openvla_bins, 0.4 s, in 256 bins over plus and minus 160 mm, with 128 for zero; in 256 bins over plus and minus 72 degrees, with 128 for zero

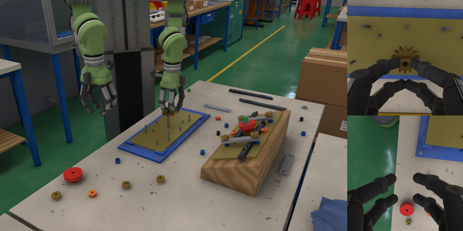R -240 -24 1000, 0 89 45, 93 17 -34, 24, tips 18 -20 146, 18 20 146, -18 20 146, -18 -20 147. L -5 -26 1144, 0 89 45, 50 -39 77, 11, tips 18 14 146, 18 -13 146, -18 -5 143, -18 6 143. Base. Camera 598, 0 -89 -45

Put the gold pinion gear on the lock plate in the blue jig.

128 128 128 128 128 128 49 128 128 128 128 128 128 128 128 128 128 128 128 127 134 131 128 128 128 0 128 128 128 128 128 128 128 128 128 128 128 128 128 128 128
